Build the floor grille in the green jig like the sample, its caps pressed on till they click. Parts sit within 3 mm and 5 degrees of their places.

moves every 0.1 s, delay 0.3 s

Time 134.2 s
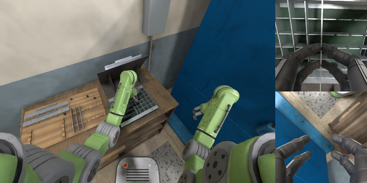C553 R605664326500600500403500522040t518472646i518528647m482528647r482472647e565628268 L489670358500600500413500451000t519505645i518494646m482495646r482506645e467631290 E500553

hold
L501502501500500499500
L501505501498500497500
L501507500498500496500
L501507501498500497500
L501506502
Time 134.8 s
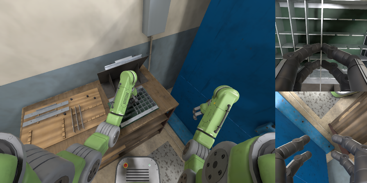C553 R605664326500600500403500522040t518472646i518528647m482528647r482472647e565628268 L489670358501600499413501451000t519505645i518494646m482495646r482506645e467632290 E500553

L501506502
L501506502
L500504504
L499503504
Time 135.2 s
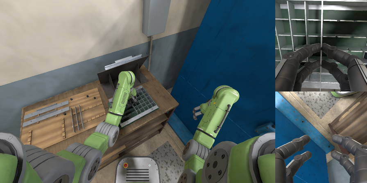C553 R605664326500600500403500522040t518472646i518528647m482528647r482472647e565628268 L489672358505600497413503451000t519505645i518494646m482495646r482506645e466632290 E500553

L500504503501500501500
L501506501
L501506500502500501500
L502507500502500501500
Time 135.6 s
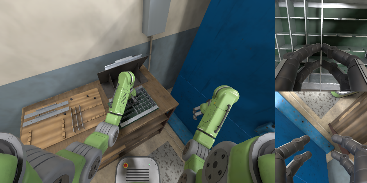C553 R605664326500600500403500522040t518472646i518528647m482528647r482472647e565628268 L489674359504600497413503451000t519505645i518494646m482495646r482506645e466632291 E500553

L502507500502500501500
L502506500
L502506500
L502507501
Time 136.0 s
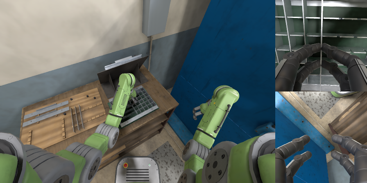C553 R605664326500600499403500522040t518472646i518528647m482528647r482472647e565628268 L489676358503600500413503451000t519505645i518494646m482495646r482506645e466634289 E500553

L502507501
L501507501
L501506501
L501506501
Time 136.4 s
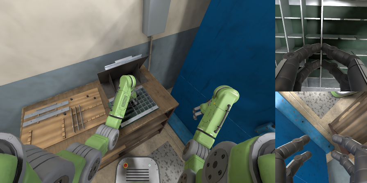C553 R605664326500600500403500522040t518472646i518528647m482528647r482472647e565628268 L489678358503600501413503451000t519505645i518494646m482495646r482506645e466635288 E500553

L501505501
L501504501
L501503501500500501500
hold
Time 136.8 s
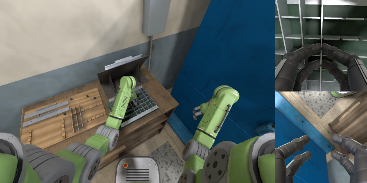C553 R605664326500600500403500522040t518472646i518528647m482528647r482472647e565628268 L489680358503600501413503451000t519505645i518494646m482495646r482506645e466635287 E500553

hold
Lt500483490i500527484m500526484r500474485
Lt500497499i500505498m500505498r500495498
Lt500501500i500499500m500499500r500501500
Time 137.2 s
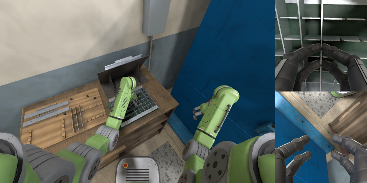C553 R605664326500600500403500522040t518472646i518528647m482528647r482472647e565628268 L489681358502600501413502451000t519507646i518493646m482494646r482507646e466635288 E500553

Lt500501500i500499500m500499500r500501500
Lt500501499i500499499m500499499r500501499
Lt500502499i500499499m500499499r500502499
Li500499500m500499500
Li500499500m500499500r500501500
Lt500499500
Lt500500501i500498500m500498500r500501501
Lt500501502r500502501
